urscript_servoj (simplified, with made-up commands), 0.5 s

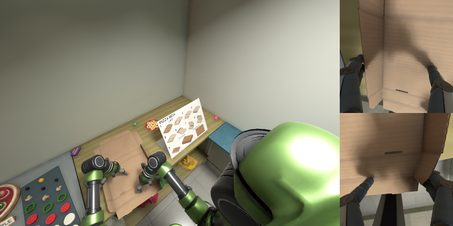R joints -11 -8 115 39 -96 108, 395 -92 887, 0 -2 -100, 1 -100 2, 101, tips 0 -59 145, 12 59 146, -12 58 147. L joints -14 14 91 28 -95 109, 539 82 889, 1 19 -98, 2 -98 -19, 126, tips 0 78 144, 12 -74 147, -12 -74 146. Torso joints 686. Base. Head -33 41. Camera 101 -45 1700, 63 -41 -66, -54 -84 0
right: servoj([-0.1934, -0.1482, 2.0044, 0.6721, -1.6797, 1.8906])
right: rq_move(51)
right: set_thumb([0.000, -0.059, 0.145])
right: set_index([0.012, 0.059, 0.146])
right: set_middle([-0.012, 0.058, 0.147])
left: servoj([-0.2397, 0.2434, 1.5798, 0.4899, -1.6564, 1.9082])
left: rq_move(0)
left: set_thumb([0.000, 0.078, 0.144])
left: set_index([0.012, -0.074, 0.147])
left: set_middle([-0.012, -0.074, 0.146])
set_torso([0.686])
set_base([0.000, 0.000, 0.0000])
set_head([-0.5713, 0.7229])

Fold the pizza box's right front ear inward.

right: servoj([-0.2787, -0.1261, 1.9957, 0.6563, -1.6401, 1.9639])
right: rq_move(53)
right: set_index([0.012, 0.056, 0.146])
left: servoj([-0.2625, 0.2458, 1.5476, 0.4406, -1.6543, 1.9085])
left: rq_move(13)
left: set_thumb([0.000, 0.071, 0.147])
left: set_middle([-0.012, -0.075, 0.147])
set_torso([0.685])
set_base([0.000, 0.000, -0.0005])
